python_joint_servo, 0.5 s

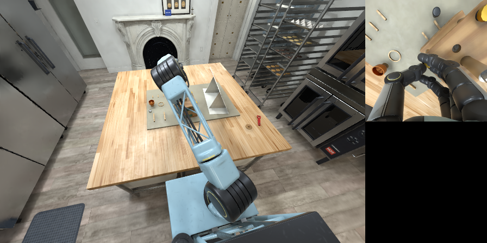R joints -21 57 -35 67 32 65 122, 906 61 1088, 0 1 -100, -71 -70 -1, 7, tips 0 -11 173, 30 -11 172, 0 19 178, -30 -8 171. Torso joints 644. Base. Camera 15 188 1791, 62 -14 -77, -22 -98 0
arm.servo_j([-0.374, 0.998, -0.603, 1.161, 0.561, 1.136, 2.123])
arm.gripper.move(0.007)
arm.move_thumb(0.000, -0.011, 0.173)
arm.move_index(0.030, -0.011, 0.172)
arm.move_middle(0.000, 0.019, 0.178)
arm.move_ring(-0.030, -0.008, 0.171)
torso.move(0.644)
base.move(0.000, 0.000, 0.000)

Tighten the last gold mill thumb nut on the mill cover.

arm.servo_j([-0.398, 1.022, -0.668, 1.153, 0.623, 1.158, 2.455])
arm.gripper.move(0.000)
arm.move_thumb(0.000, 0.009, 0.162)
arm.move_index(0.030, 0.001, 0.179)
arm.move_middle(0.000, -0.009, 0.165)
arm.move_ring(-0.030, -0.009, 0.171)
